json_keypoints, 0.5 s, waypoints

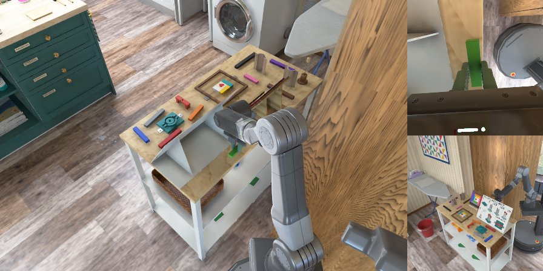R 512 174 912, 0 0 -100, -64 -77 0, 21. Base. Camera -261 257 1949, 63 5 -78, 3 -100 -4
{"arm": {"points": [512.1, 173.9, 1031.8, 525.0, 189.2, 911.8, 499.2, 157.9, 911.9]}, "base": [0.0, 0.0, 0.000]}

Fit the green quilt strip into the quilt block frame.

{"arm": {"points": [416.4, 125.4, 1051.2, 418.2, 141.9, 931.1, 414.0, 107.5, 931.3]}, "base": [0.1, -0.2, 0.000]}
